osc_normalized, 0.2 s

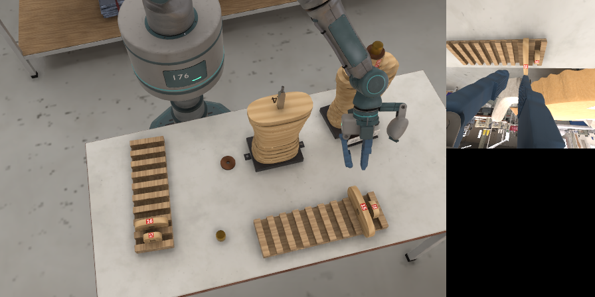R 656 395 210, 55 -12 -83, 36 93 10, 23. Base. Camera 1059 -86 1283, -47 10 -88, 29 96 -5

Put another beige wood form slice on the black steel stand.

[0.215, 0.056, -0.269, -0.087, 0.087, 0.268, 0.48, 0.000, 0.000, 0.000]
